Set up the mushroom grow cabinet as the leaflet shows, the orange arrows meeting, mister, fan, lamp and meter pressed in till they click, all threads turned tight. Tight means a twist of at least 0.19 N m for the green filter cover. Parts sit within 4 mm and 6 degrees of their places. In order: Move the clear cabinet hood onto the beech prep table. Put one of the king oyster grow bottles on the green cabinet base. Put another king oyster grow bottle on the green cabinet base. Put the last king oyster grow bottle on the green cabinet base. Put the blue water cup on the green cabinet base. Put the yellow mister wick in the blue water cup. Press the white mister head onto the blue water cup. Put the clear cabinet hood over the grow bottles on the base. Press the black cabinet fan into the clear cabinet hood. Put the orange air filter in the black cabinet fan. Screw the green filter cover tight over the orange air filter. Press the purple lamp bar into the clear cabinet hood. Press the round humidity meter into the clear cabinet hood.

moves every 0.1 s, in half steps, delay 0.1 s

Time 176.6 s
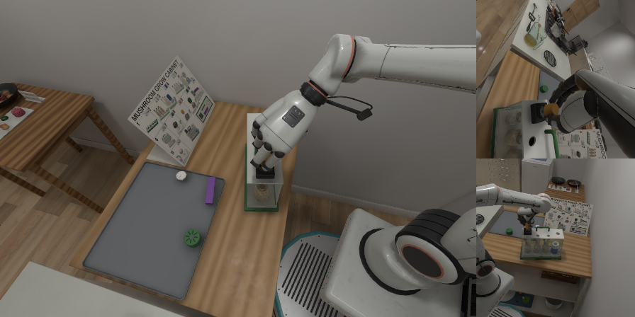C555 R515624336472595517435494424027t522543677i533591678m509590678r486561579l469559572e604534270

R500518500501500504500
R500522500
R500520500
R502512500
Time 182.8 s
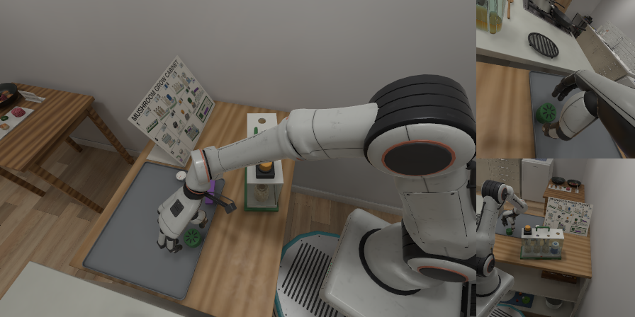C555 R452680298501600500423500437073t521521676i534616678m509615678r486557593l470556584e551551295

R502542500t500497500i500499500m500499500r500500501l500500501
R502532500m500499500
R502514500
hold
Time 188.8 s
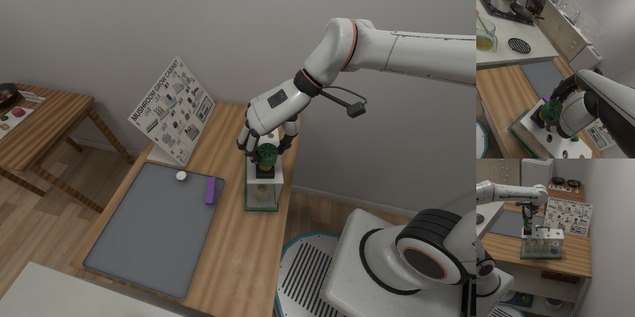C555 R514619336500600500403501477047t521531676i534600678m508600678r486561580l469559572e606534268

R502518500
R502518500
R500518500
R500518500
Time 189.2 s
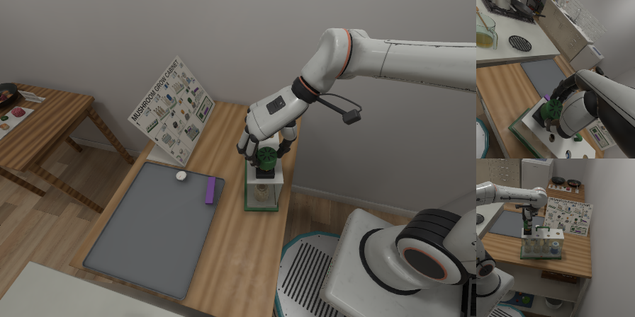C555 R514623336501600500403501477047t521531676i534600678m508600678r486561580l469559572e606534269

R502518500
R502518500
R502518500
R502512502
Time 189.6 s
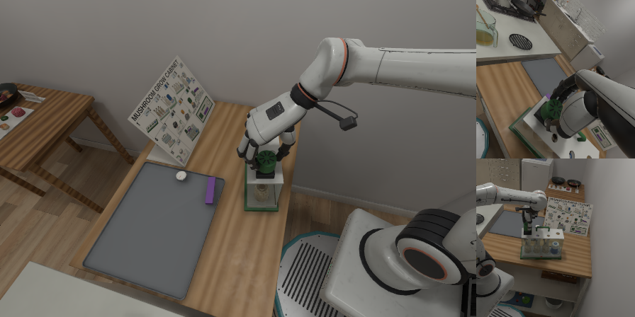C555 R514627336501600500403501477047t521530676i534599678m508600677r486561580l469559572e605534270

hold
hold
R500502500
R500494500
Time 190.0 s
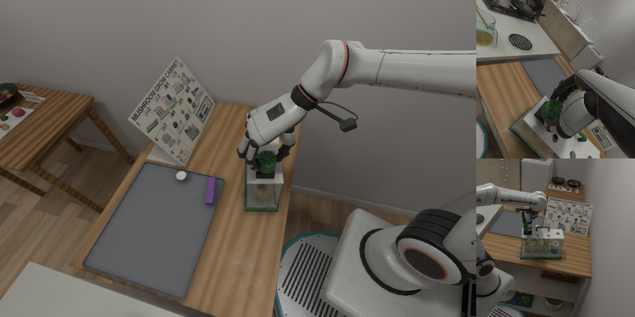C555 R514627336500600500403500477047t521530676i534599678m508599677r486561580l469559572e605534270

R500494500
R498496500
R498502500
R500508500
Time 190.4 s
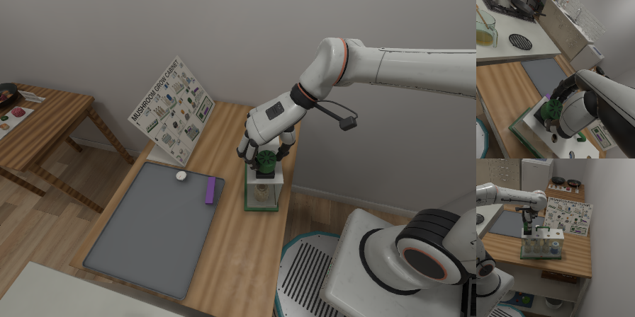C555 R514627336501600500403501477048t521530676i534599678m508600677r486561580l469559572e605534270

R502510500
R502508500
hold
hold
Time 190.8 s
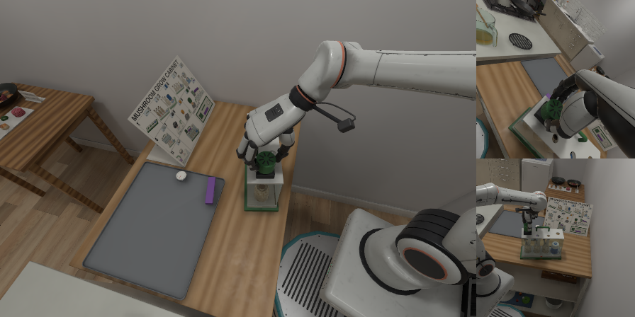C555 R514628336500600500403500477047t521530676i534599678m508599677r486561580l469559572e605534270

R500506500500524500500t503524495i498488498m501490497
R500506500500550500500t503525495
R502504500502556500500m500490497
R502506500502554500500i498488497
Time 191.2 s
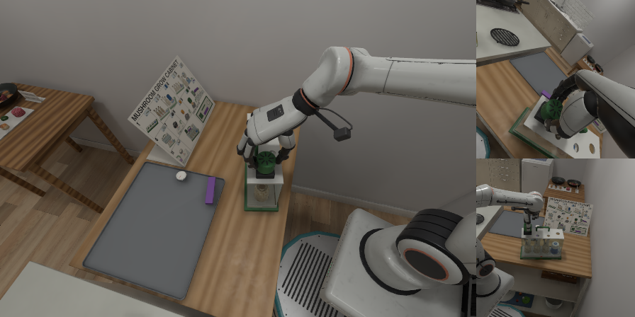C555 R514628336501600500400501500047t521530676i534599678m509599677r486561580l469559572e608535266

R502506500502552500500
R502506502502548500500
R502506502502544500500
R502506502502542500500
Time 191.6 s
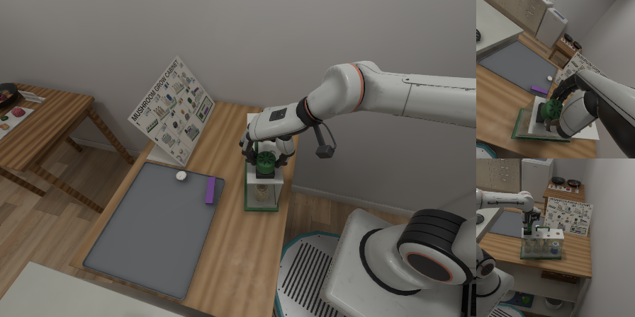C555 R514628336501600499408501540047t522530676i533599678m509599677r486561580l469559572e618537259

R502506502502540500500
R502506502502540500500
R502506502502540498500
R502506502502540498500
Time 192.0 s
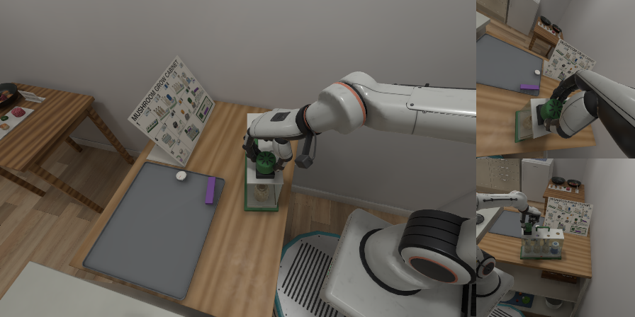C555 R514628336500600499422501563047t522530676i533599678m509599677r486561580l469559572e622538259

R502506502502540500500
R502506502502542500500
R503506504502548498500
R503506504502554498500
